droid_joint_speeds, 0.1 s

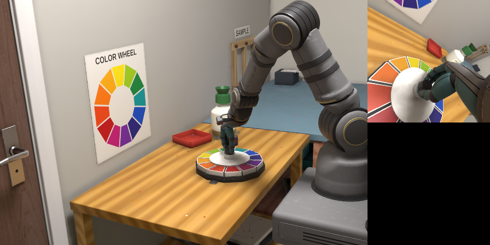R joints -36 23 -59 129 31 6 -1, 440 -161 70, 0 1 -100, 72 -69 0, 23, tips 12 21 104, 18 56 105, 3 56 104. Torso joints 533. Base. Camera -119 1016 552, 50 -82 -29, -86 -51 -6

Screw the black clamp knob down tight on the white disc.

[-0.68, 1.58, -0.76, -0.54, 0.14, 1.42, 2.34, 0.90, 0.000, 0.000, 0.000, 0.000, 0.000, 0.000, 0.000, 0.000, 0.000, -0.001, 0.000, 0.000, 0.00]
